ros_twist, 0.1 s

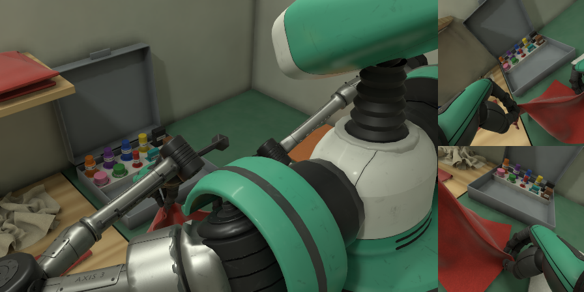R 418 -72 34, -9 28 -96, 100 2 -9, 6, tips 15 34 124, 24 58 125, 6 54 126, -10 40 66, -21 39 59. L 417 95 164, 4 -5 -100, -100 1 -4, 0, tips 15 -39 123, 23 -44 123, 8 -53 124, -10 -43 56, -22 -42 51. Base. Camera -194 457 789, 63 -53 -56, -64 -77 0

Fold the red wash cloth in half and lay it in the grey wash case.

right_twist: {linear: {x: 0.000, y: 0.000, z: 0.000}, angular: {x: 0.00, y: 0.00, z: 0.00}}
right_gripper: {position: 0.000}
right_thumb: {thumb_x: 0.000, thumb_y: 0.012, thumb_z: 0.001}
right_index: {index_x: -0.005, index_y: -0.016, index_z: 0.001}
right_middle: {middle_x: 0.000, middle_y: -0.017, middle_z: 0.002}
right_ring: {ring_x: 0.000, ring_y: 0.000, ring_z: 0.000}
right_little: {little_x: 0.000, little_y: 0.000, little_z: 0.000}
left_twist: {linear: {x: 0.000, y: 0.000, z: 0.000}, angular: {x: 0.00, y: 0.00, z: 0.00}}
left_gripper: {position: 0.000}
left_thumb: {thumb_x: 0.000, thumb_y: 0.000, thumb_z: 0.000}
left_index: {index_x: 0.000, index_y: 0.000, index_z: 0.000}
left_middle: {middle_x: 0.000, middle_y: 0.000, middle_z: 0.000}
left_ring: {ring_x: 0.000, ring_y: 0.000, ring_z: 0.000}
left_little: {little_x: 0.000, little_y: 0.000, little_z: 0.000}
cmd_vel: {linear: {x: 0.000, y: 0.000}, angular: {z: 0.00}}
